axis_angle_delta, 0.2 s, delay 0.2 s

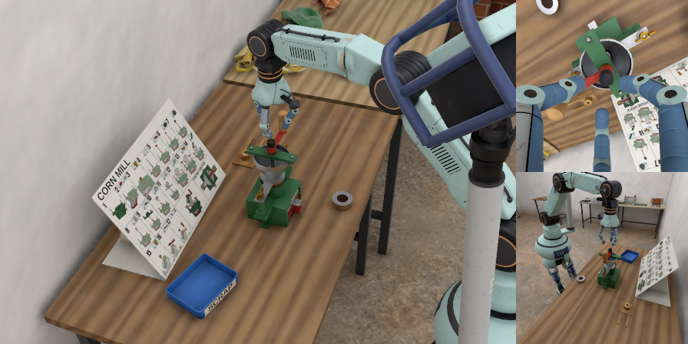R 598 65 1100, 0 0 -100, 58 82 -1, 43, tips 0 -30 147, 25 15 146, -25 15 146. Base. Camera -318 901 2075, 56 -48 -67, -68 -73 -6

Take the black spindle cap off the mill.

position: 0.1 0.5 -1.7; gripper: 4.4; thumb: 0.0 0.0 -0.1; index: 0.0 0.0 0.0; middle: 0.0 0.0 0.0
base: 0.0 0.0 0.0
